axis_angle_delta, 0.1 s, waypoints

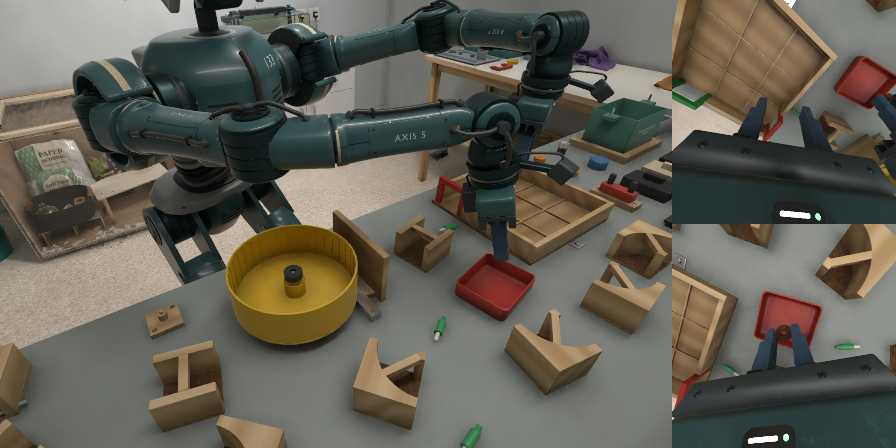R 629 62 96, 26 11 -96, 38 -93 -1, 20. L 579 245 159, 0 0 -100, 12 -99 0, 46. Base. Camera 732 -443 477, -53 60 -59, 76 65 -2

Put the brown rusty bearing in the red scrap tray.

right position: 0.2 0.0 -1.9; rotation: 0.21 -0.39 0.90 1.7; gripper: 1.2
left position: 0.0 -0.1 0.0; rotation: 0.07 -0.05 1.00 0.2
base: -0.1 -0.1 -0.1
